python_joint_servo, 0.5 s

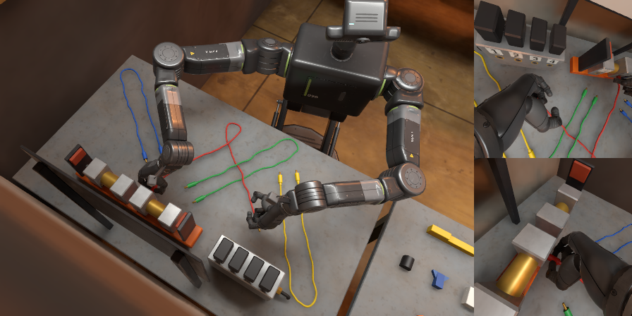R joints 118 62 -113 93 -113 89 -42, 557 -462 897, 36 11 -93, -15 -97 -17, 1, tips 18 35 105, 19 58 108, 6 45 62, -10 44 55, -22 42 51. L joints 94 8 -71 73 -93 71 -92, 539 -151 966, -43 -68 -60, -83 2 56, 15, tips 17 -26 107, 17 -68 108, 6 -43 74, -10 -40 66, -22 -39 60. Torso joints 197. Base. Camera 863 -120 1943, -43 -10 -90, -27 96 2
right.servo_j([2.062, 1.084, -1.970, 1.629, -1.980, 1.558, -0.739])
right.gripper.move(0.001)
right.move_thumb(0.018, 0.035, 0.105)
right.move_index(0.019, 0.058, 0.108)
right.move_middle(0.006, 0.045, 0.062)
right.move_ring(-0.010, 0.044, 0.055)
right.move_little(-0.022, 0.042, 0.051)
left.servo_j([1.645, 0.135, -1.242, 1.272, -1.619, 1.246, -1.608])
left.gripper.move(0.015)
left.move_thumb(0.017, -0.026, 0.107)
left.move_index(0.017, -0.068, 0.108)
left.move_middle(0.006, -0.043, 0.074)
left.move_ring(-0.010, -0.040, 0.066)
left.move_little(-0.022, -0.039, 0.060)
torso.move(0.197)
base.move(0.000, 0.000, 0.000)

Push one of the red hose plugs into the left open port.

right.servo_j([2.062, 1.089, -1.971, 1.637, -1.980, 1.560, -0.736])
right.gripper.move(0.004)
right.move_thumb(0.018, 0.033, 0.105)
right.move_index(0.019, 0.060, 0.108)
left.servo_j([1.646, 0.135, -1.242, 1.271, -1.619, 1.246, -1.608])
left.move_thumb(0.017, -0.026, 0.106)
left.move_index(0.017, -0.068, 0.107)
left.move_little(-0.021, -0.039, 0.059)
base.move(0.000, 0.000, -0.001)
